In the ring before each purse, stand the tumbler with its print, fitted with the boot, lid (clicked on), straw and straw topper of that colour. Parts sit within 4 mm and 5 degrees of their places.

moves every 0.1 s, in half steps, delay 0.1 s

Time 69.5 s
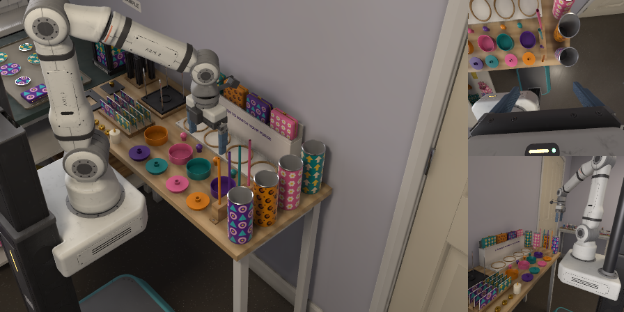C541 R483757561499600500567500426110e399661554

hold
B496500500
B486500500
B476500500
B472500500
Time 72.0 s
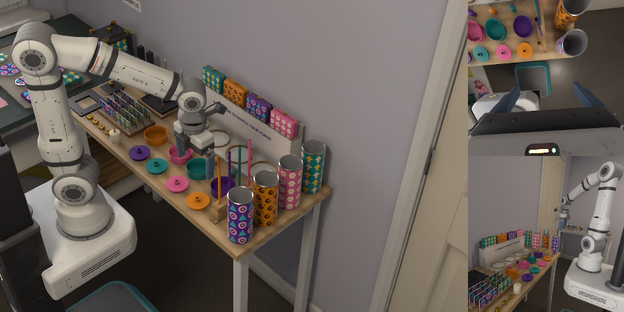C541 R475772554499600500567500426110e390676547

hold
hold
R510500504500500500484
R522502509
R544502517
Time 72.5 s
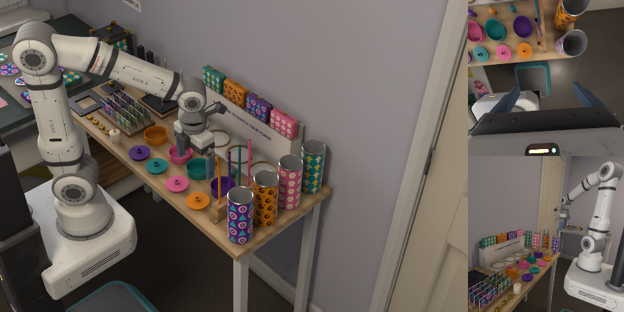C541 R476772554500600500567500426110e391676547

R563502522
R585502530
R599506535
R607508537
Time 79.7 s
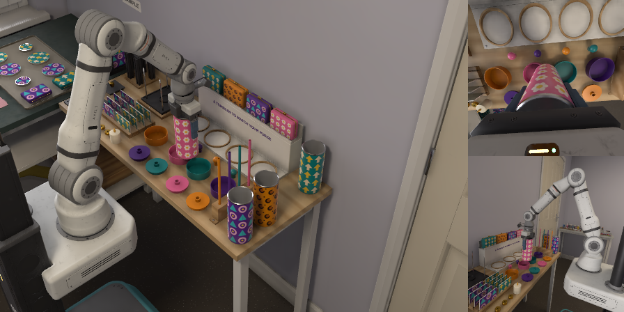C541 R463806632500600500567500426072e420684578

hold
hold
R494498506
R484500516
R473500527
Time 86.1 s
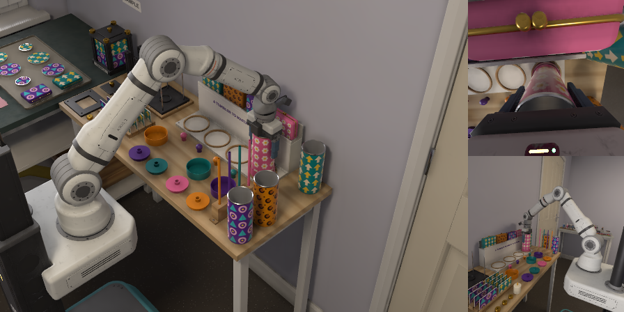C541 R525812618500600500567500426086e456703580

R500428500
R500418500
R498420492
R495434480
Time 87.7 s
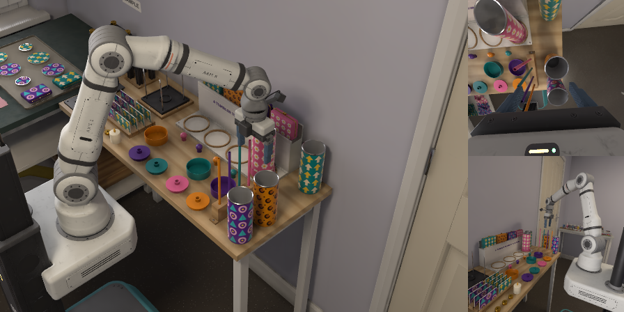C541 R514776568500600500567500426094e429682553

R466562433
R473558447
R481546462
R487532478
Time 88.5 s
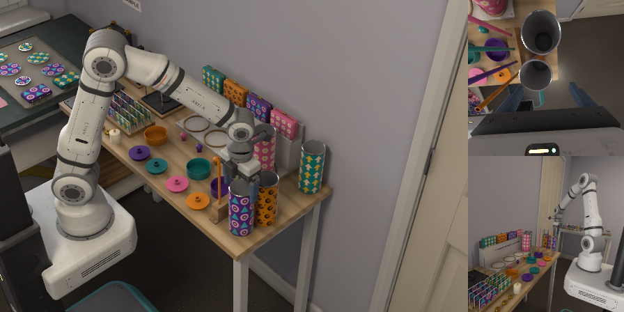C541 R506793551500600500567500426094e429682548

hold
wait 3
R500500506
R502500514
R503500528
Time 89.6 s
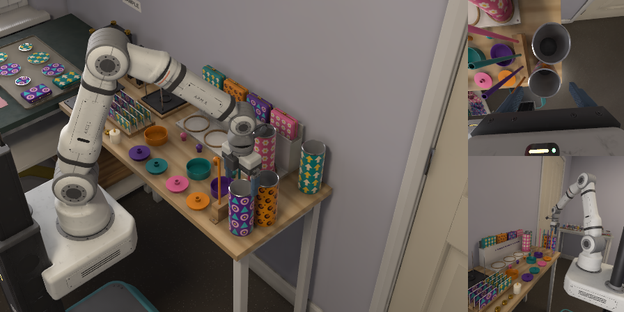C541 R506793558500600500567500426094e430682550

hold
hold
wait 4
R498506500
R500516500
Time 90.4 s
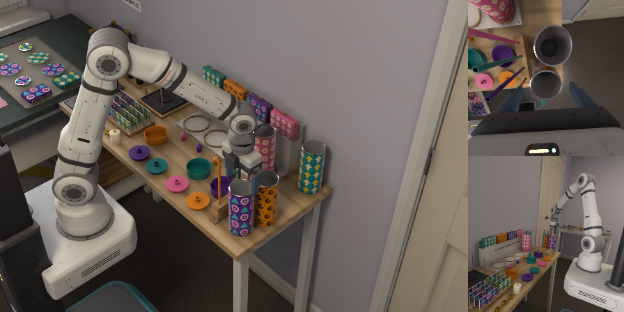C541 R507793558500600500567500426094e430682551

R500534500
R500550498
R500564498
R500572500
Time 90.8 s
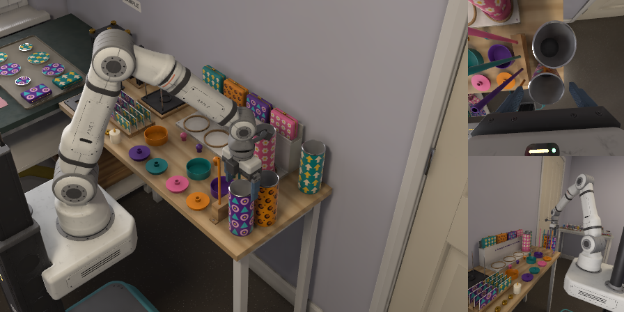C541 R506800558500600500567500426094e434684551

R500570500
R500558500
R500538500
R500524500
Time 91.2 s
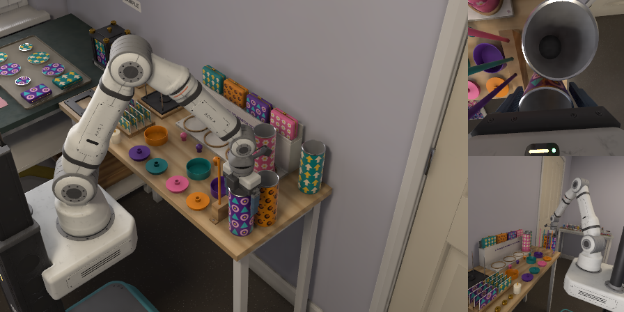C541 R507814558500600500567500426094e442688552

R500510500
hold
hold
R500500500500500500460
R500500500500500500460
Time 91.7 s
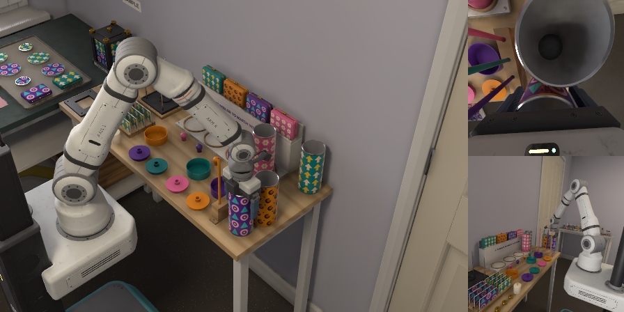C541 R507817558500600500567500426094e444689552

R500500500500500500460
R500500500500500500460
R500500500500500500460
R500500500500500500490
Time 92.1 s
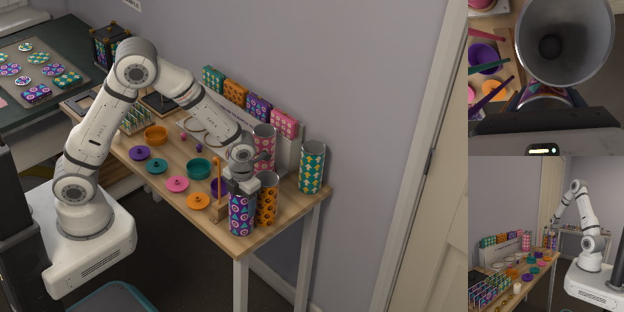C541 R507817558500600500567500426072e445689552

R500494500500500500490
R500484500500500500490
R494466496
R482448486
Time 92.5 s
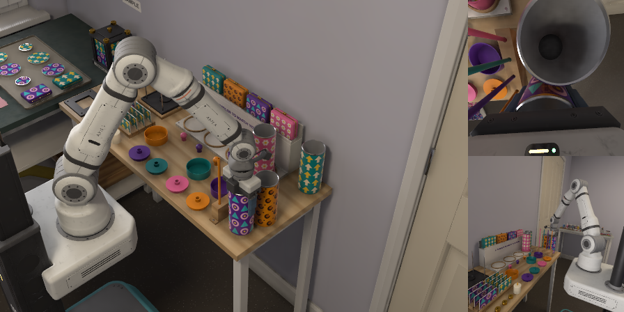C541 R507815558500600500567500426072e444689552

R463436475
R447434467
R431442478
R418454502
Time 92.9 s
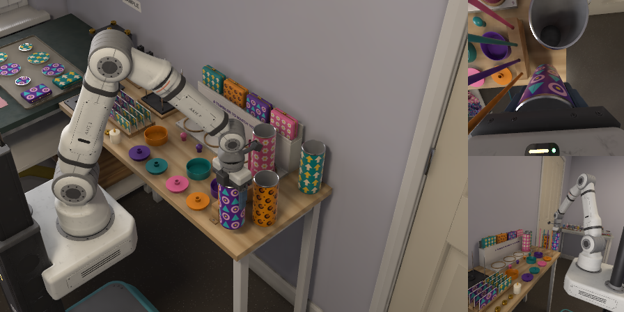C541 R498803553500600500567500426072e431683550

R411468530
R411480554
R426492576
R448502593
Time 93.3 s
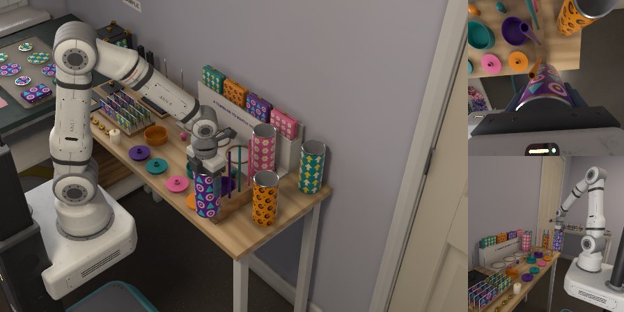C541 R480797561501600500567499426072e412678550

R477508605
R507514610
R527518611
R539520609
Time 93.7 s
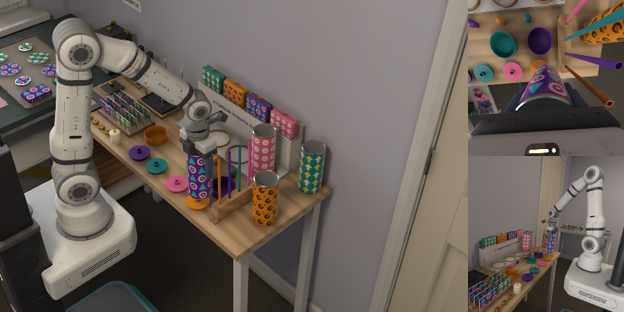C541 R477799582500600499567499426072e412678554

R541520599
R538520583
R530520563
R519516542
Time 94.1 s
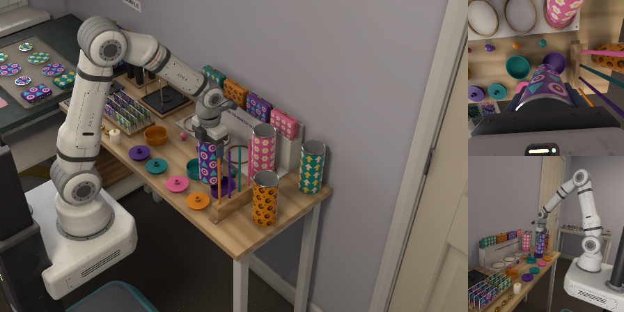C541 R484803600500600499567500426072e424682564

R509510522
hold
hold
R500500500
hold
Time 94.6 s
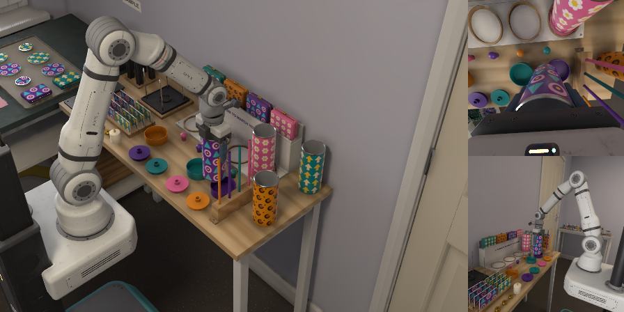C541 R486805604500600500567500426072e428684568

hold
hold
hold
R508498492
R516498484
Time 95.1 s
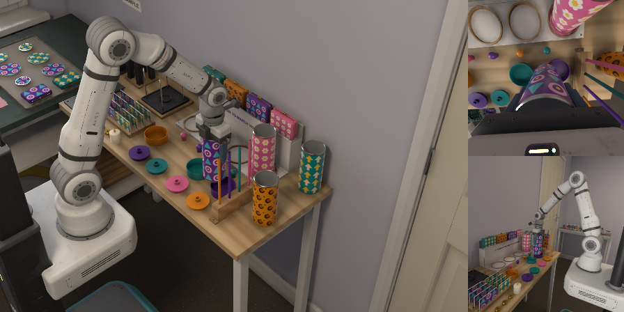C541 R486806604500600500567500426072e428684568

R527500471
R533504465
R525514471
R514526486
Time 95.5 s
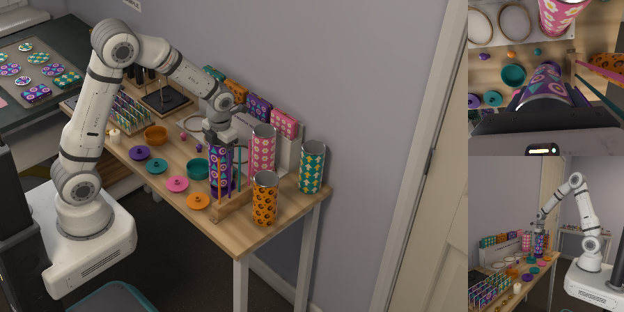C541 R492807599500600500567500426072e431685567

R504532496
R502532500
R500530498
R498534500
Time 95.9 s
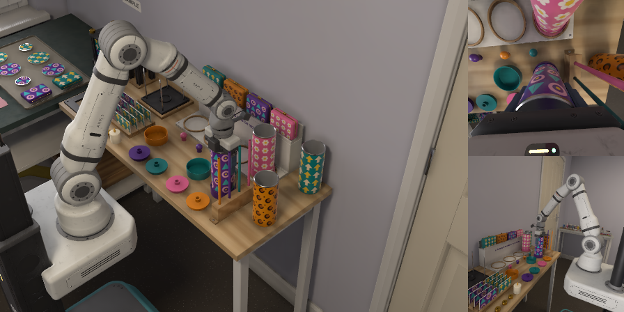C541 R493812597500600500567500426072e435686568

R500532500
R500526500
R498520500
hold
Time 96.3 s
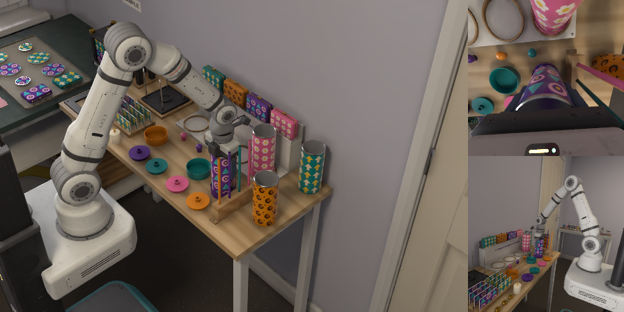C541 R493816597500600500567500426072e438688569

R498512500
hold
R498510500
R498502500
R498488502
R500462510
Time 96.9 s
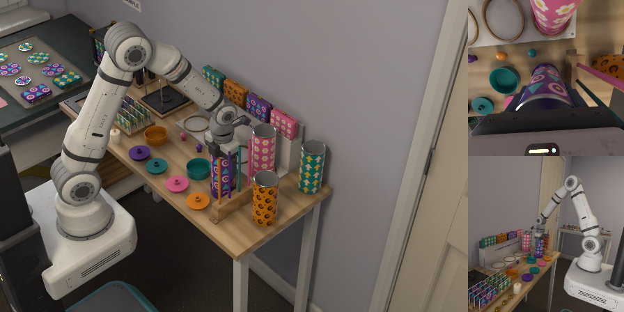C541 R493816597500600500567500426072e438688569

R507436522
R515428548
R524434573
R530452595
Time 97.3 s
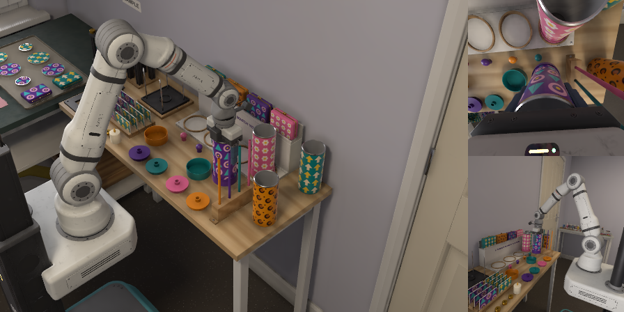C541 R495804604500600500567500426072e433686569

R533472605
R535496607
R535514605
R528532587
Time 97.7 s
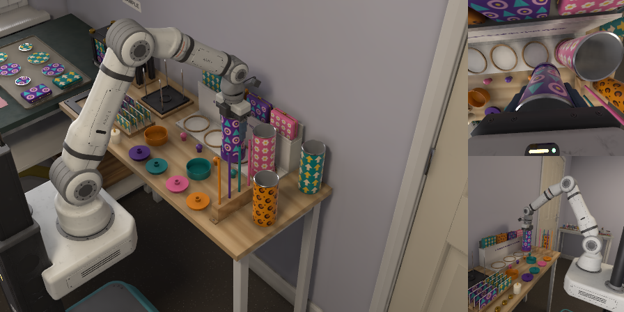C541 R502800626500600499567500426072e438691578

R522542567
R513536540
R507524520
R502510506
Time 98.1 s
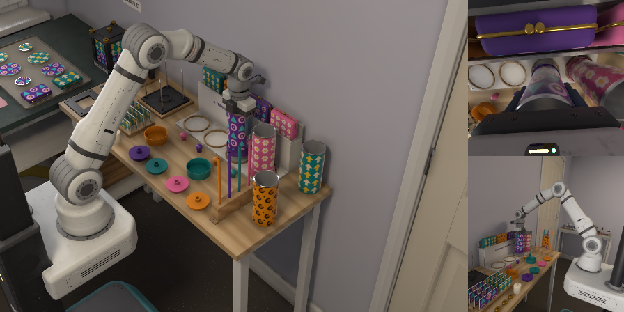C541 R506808639500600499567500426072e445699588

R500502502
hold
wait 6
R498498498
hold
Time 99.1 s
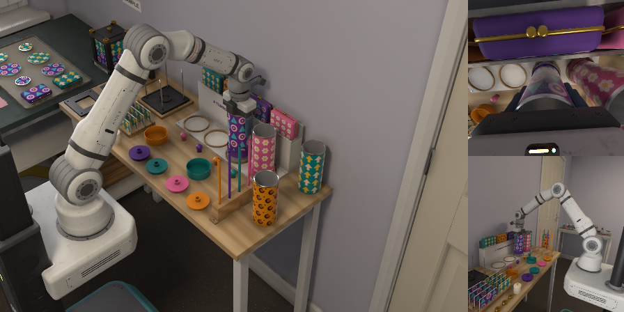C541 R506809639500600500567500426072e446700589

hold
hold
R500502498
R500508498
R500516498
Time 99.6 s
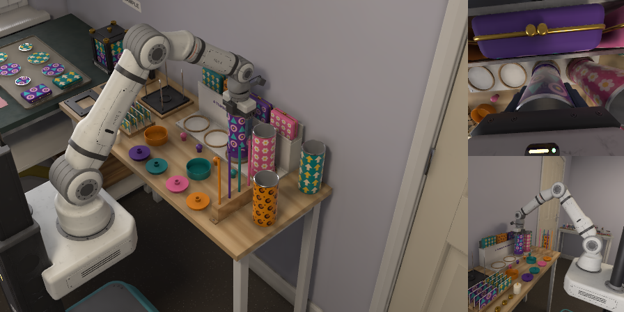C541 R506809639500600500567500426072e446700589

R500518498
R500516498
R500512500
hold
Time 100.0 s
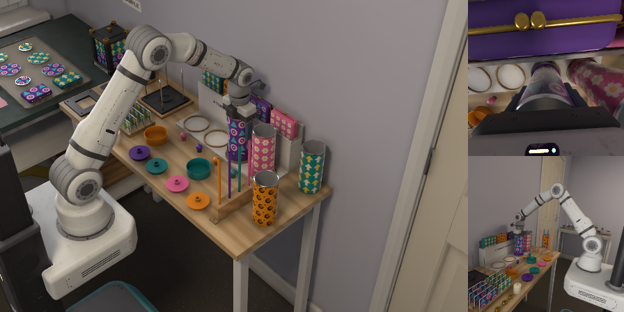C541 R506813639500600500567500426072e447701590

hold
R500504500500500500514
hold
hold
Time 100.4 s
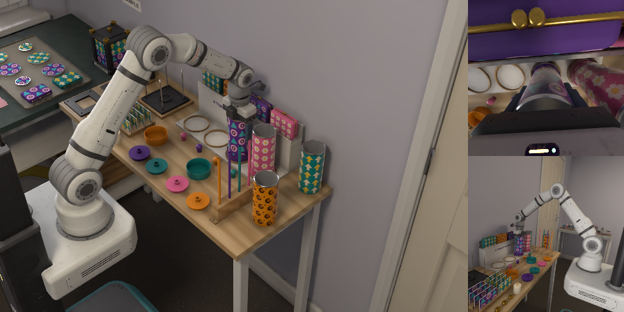C541 R506813639500600500567500426073e447702590

hold
R500498500
R500490500
R500478500
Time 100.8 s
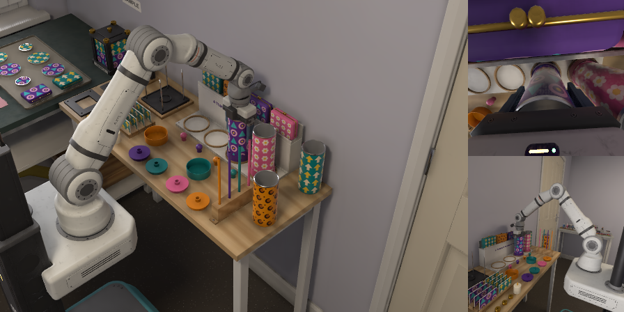C541 R506814639500600500567500426086e447702590

R498456498
R498436498
R500420500
R502416498
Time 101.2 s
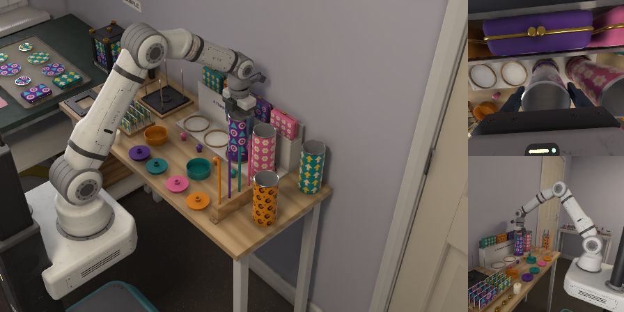C541 R506804638500600500567500426086e444699588

R506426486
R513440472500500500508
R525450449
R534456429
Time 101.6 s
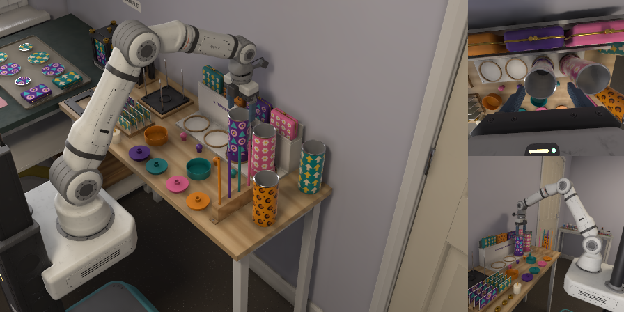C541 R508789635500600500567500426086e440694583

R540460413
R544468405
R547476403
R549486401
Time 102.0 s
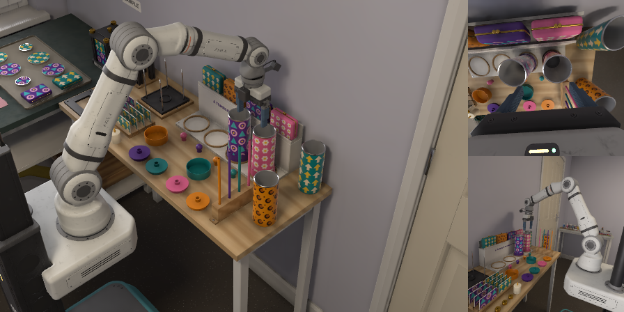C541 R517781616500600500567500426094e440691574

R547496401
R545504401
R539512399
R529520397
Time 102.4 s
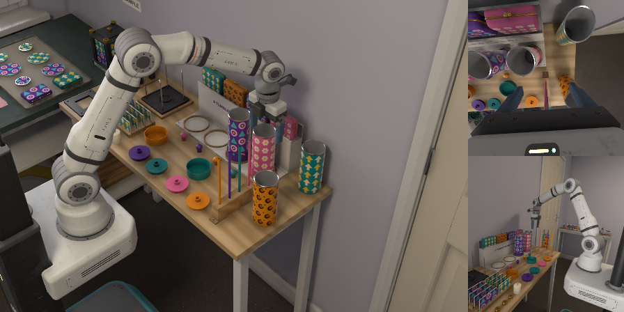C541 R526781596500600501567501426094e444691566

R509530398
R491536402
R480538418
R478538439
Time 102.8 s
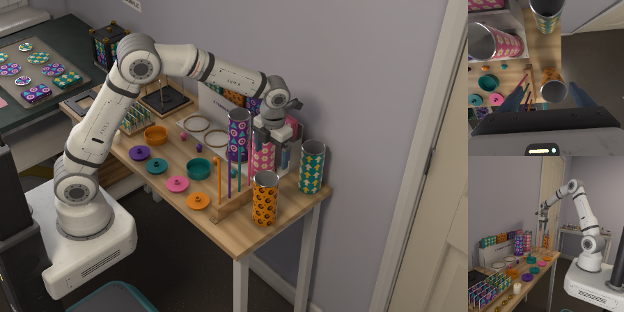C541 R528787575500600501567501426094e445690558

R485532462
R491522480
R496512492
hold
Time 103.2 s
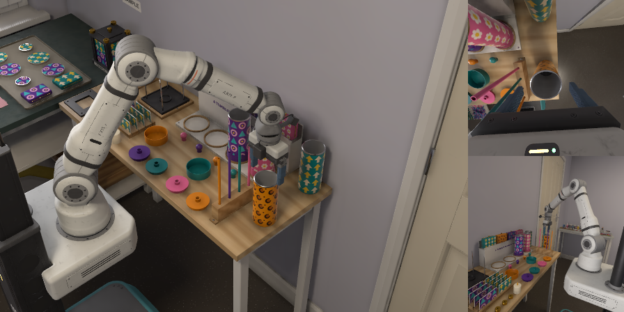C541 R525793568500600500567500426094e444689555

hold
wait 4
R500506500
R500516502
R500532502
